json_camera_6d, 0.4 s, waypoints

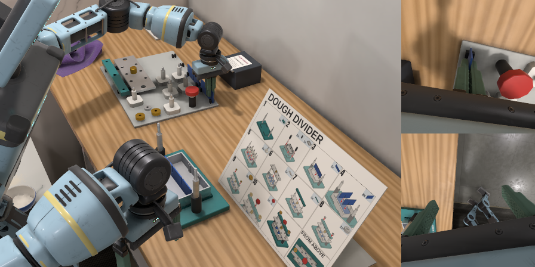R -90 218 917, 1 79 61, -65 47 -60, 110. L 33 -140 1693, 1 79 61, -91 26 -31, 2. Base. Camera 1789, -1 -79 -61
{"right": {"position": [-0.090, 0.218, 0.917], "rotation": [0.756, 0.394, -0.522, -0.654, 0.465, -0.596], "gripper": 0.110}, "left": {"position": [0.033, -0.140, 1.693], "rotation": [0.405, 0.556, -0.726, -0.914, 0.257, -0.314], "gripper": 0.002}, "base": [0.000, 0.000, 0.000]}

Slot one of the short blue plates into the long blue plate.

{"right": {"position": [-0.090, 0.217, 0.916], "rotation": [0.756, 0.394, -0.523, -0.654, 0.465, -0.596], "gripper": 0.110}, "left": {"position": [0.031, -0.174, 1.658], "rotation": [0.382, 0.562, -0.734, -0.924, 0.243, -0.295], "gripper": 0.000}, "base": [0.000, 0.000, 0.000]}
